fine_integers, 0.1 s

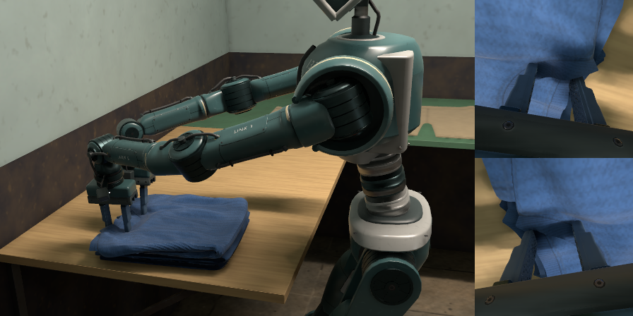R 599 -54 857, -1 10 -99, -100 0 1, 42. L 598 50 857, -2 -10 -100, 100 1 -2, 39. Base. Camera -12 1281 1489, 22 -92 -33, -97 -23 -3
59856,-5388,85656,-21772,21685,1205,4221,59836,4980,85650,21723,21929,-1319,3871,0,0,0

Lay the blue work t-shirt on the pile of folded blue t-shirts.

59465,-5395,85309,-21792,21723,1279,3334,59427,5026,85245,21723,21936,-1330,3507,-2,1,0
